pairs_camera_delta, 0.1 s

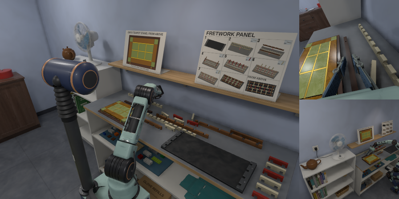R -94 35 1482, -55 33 77, 69 -35 64, 24. Base. Camera 694, -4 -90 -43

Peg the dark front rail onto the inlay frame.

position x=+0 y=+3 z=+1 rotation rx=-0.2 ry=-0.1 rz=+0.0 | base forward=+0 left=+0 turn_left=+0.0
